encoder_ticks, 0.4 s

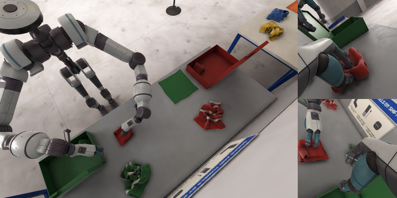R joints 90 48 -71 97 76 -59 3, 775 -147 1015, 0 0 -100, 71 70 0, 56, tips 21 20 154, 30 96 154, 6 96 154. L joints 71 37 -60 77 111 -62 -72, 736 85 851, 0 -30 -95, 1 95 -30, 3, tips 23 -42 153, 38 -64 154, 6 -67 153. Torso joints 500. Base. Camera 1099 145 1988, -38 20 -90, 59 80 -7
3076,2589,1243,3156,2910,1379,2080,56,21,20,154,30,96,154,6,96,154,2855,2468,1370,2928,3307,1337,1223,3,23,-42,153,38,-64,154,6,-67,153,500,0,0,2048

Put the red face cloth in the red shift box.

3076,2589,1243,3157,2910,1379,2080,56,21,20,154,30,96,155,6,96,155,2861,2472,1375,2945,3303,1338,1238,0,25,-74,140,29,-43,145,6,-58,149,500,0,0,2048
